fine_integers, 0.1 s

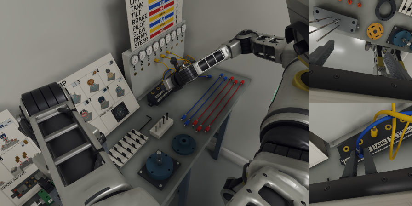R 569 -198 98, 68 -22 -70, -32 -95 -1, 15. L 387 406 317, 0 0 -100, 0 -100 0, 110. Base. Camera 117 502 735, 45 -60 -67, -82 -57 -4
56931,-19794,9844,27604,-4607,11584,1495,38659,40591,31705,-31414,-6,-8,11000,0,0,0

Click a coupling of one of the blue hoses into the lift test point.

59958,-20745,9688,27126,-4176,12373,0,38669,40572,31712,-31417,-6,-7,11000,-7,-1,-2
